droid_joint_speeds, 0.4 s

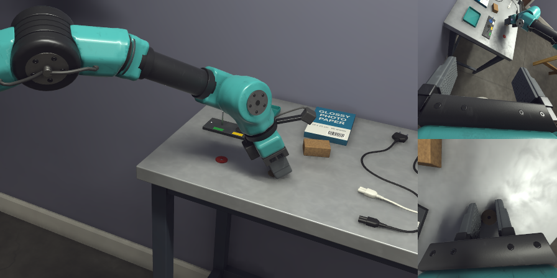R joints -12 70 53 -34 36 -157, 912 -97 20, 47 6 -88, 13 -99 0, 27. L joints 12 -1 113 48 32 115, 507 351 321, 72 -46 -52, -34 -89 31, 94. Camera 658 -1006 608, 9 86 -49, 100 -8 4

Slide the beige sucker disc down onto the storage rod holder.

[-0.03, -0.03, 0.01, 0.00, 0.03, 0.01, 0.75, 0.00, 0.00, 0.00, 0.00, 0.00, 0.00, 0.00]
